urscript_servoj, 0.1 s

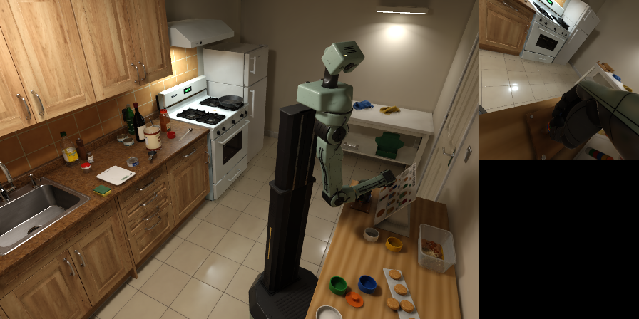R joints -79 8 95 37 -95 -75, 43 451 950, 0 0 -100, -94 35 0, 19, tips 19 36 148, 31 74 149, 7 75 149, -13 51 67. Torso joints 821. Base. Camera 883 -957 2085, -73 44 -52, 51 86 1
servoj([-1.3732, 0.1436, 1.6547, 0.6434, -1.6635, -1.3076])
rq_move(213)
set_thumb([0.019, 0.036, 0.148])
set_index([0.031, 0.074, 0.149])
set_middle([0.007, 0.075, 0.149])
set_ring([-0.013, 0.051, 0.067])
set_torso([0.821])
set_base([0.000, 0.000, 0.0000])

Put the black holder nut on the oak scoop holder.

servoj([-1.3948, 0.0304, 1.7901, 0.5485, -1.4667, -0.9962])
rq_move(246)
set_thumb([0.021, 0.055, 0.142])
set_index([0.029, 0.065, 0.147])
set_middle([0.008, 0.066, 0.146])
set_ring([-0.013, 0.051, 0.068])
set_base([0.000, 0.000, -0.0002])
